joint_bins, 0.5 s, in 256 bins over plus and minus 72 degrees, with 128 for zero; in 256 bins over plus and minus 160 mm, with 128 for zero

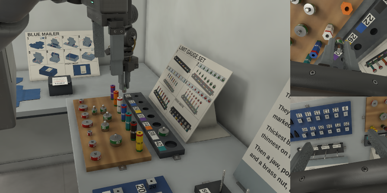R joints 133 27 -89 142 -68 39 -146, 311 -154 386, 0 0 -100, 0 100 0, 110. L joints 97 42 -116 100 -69 3 76, 516 328 115, -1 -1 -100, 95 32 -1, 17. Torso joints 842. Base. Camera 172 -652 540, 37 83 -41, 92 -40 3

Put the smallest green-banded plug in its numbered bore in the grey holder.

128 128 128 128 128 128 128 255 121 121 118 75 138 147 95 0 127 128 128 128
